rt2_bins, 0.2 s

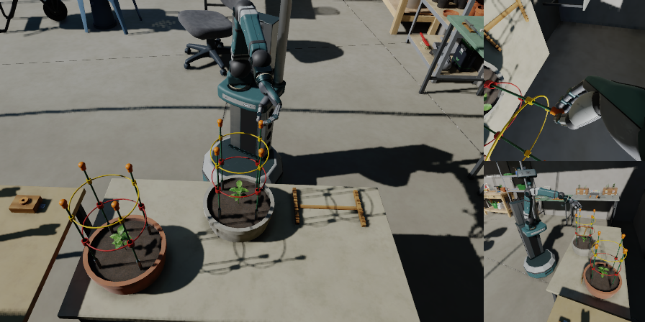R 561 398 1121, 82 -4 -57, 1 100 -4, 11, tips 15 33 125, 24 57 126, 6 61 125. Base. Camera 1455 828 1911, -61 -35 -71, -51 86 2

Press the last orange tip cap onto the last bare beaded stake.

0 128 128 128 128 128 128 217 128 122 129 128 132 128 128 133 129 128 128 128
